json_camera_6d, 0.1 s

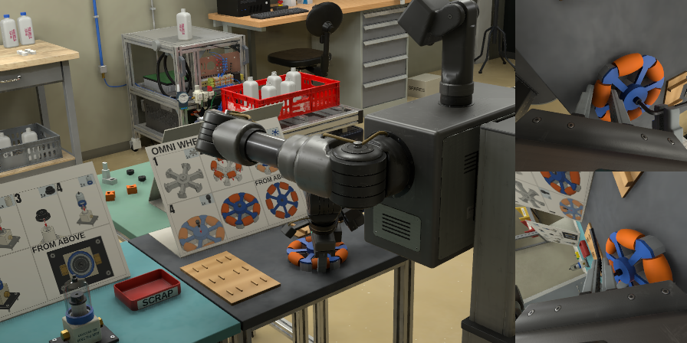R 144 139 1879, -86 51 -1, 46 79 41, 5. L 153 219 1807, 2 76 65, -8 -64 76, 29. Base. Camera 1697, -5 -94 -34
{"right": {"position": [0.144, 0.139, 1.879], "rotation": [-0.215, -0.349, 0.912, 0.460, 0.787, 0.410], "gripper": 0.005}, "left": {"position": [0.153, 0.219, 1.807], "rotation": [-0.997, 0.069, -0.047, -0.080, -0.642, 0.763], "gripper": 0.029}, "base": [0.000, 0.000, 0.000]}

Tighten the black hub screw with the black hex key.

{"right": {"position": [0.148, 0.139, 1.879], "rotation": [-0.095, -0.357, 0.929, 0.471, 0.806, 0.358], "gripper": 0.000}, "left": {"position": [0.153, 0.220, 1.806], "rotation": [-0.996, 0.071, -0.052, -0.085, -0.642, 0.762], "gripper": 0.015}, "base": [0.000, 0.000, 0.000]}
